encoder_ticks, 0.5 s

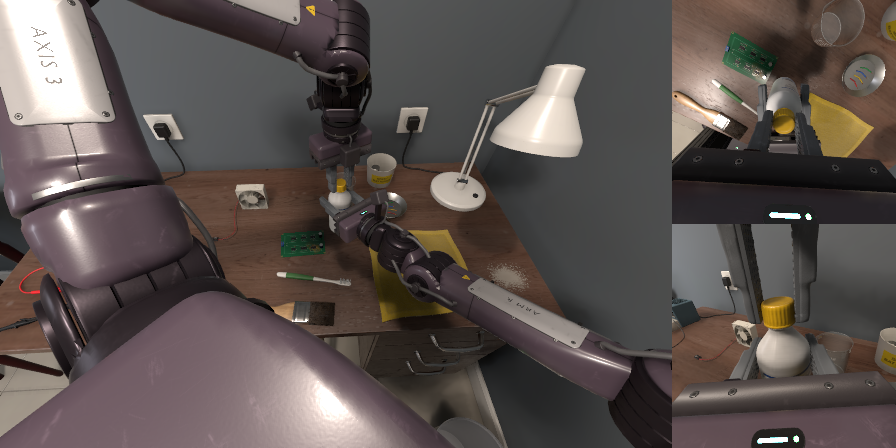R joints 70 -4 -108 76 15 -5 -105, 443 357 892, 22 97 -13, 98 -22 0, 51. L joints -22 136 16 113 -59 33 -150, 439 338 950, 0 0 -100, 95 -32 0, 27. Torso joints 639. Camera 112 54 1345, 47 42 -78, 67 -74 0
2846,2000,818,2913,2214,1990,852,51,1799,3598,2230,3339,1377,2420,340,27,639

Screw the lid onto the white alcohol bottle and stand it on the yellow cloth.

2850,2000,818,2908,2210,2010,855,47,1798,3598,2229,3340,1379,2420,330,56,639
